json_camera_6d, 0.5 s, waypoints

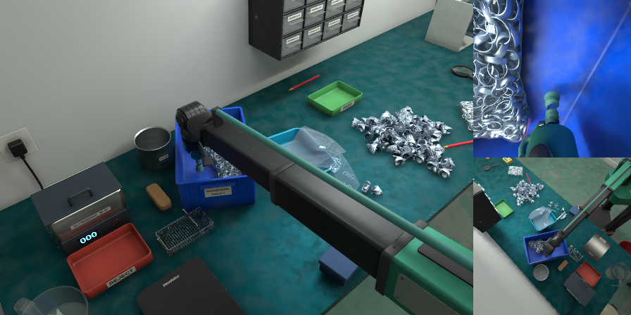R -110 34 1112, 4 74 68, -79 44 -43, 40. Camera 798, -4 -73 -68
{"arm": {"position": [-0.110, 0.034, 1.112], "rotation": [0.617, 0.515, -0.595, -0.786, 0.440, -0.434], "gripper": 0.040}}

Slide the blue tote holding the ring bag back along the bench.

{"arm": {"position": [-0.099, 0.040, 1.098], "rotation": [0.932, 0.217, -0.289, -0.360, 0.643, -0.676], "gripper": 0.000}}
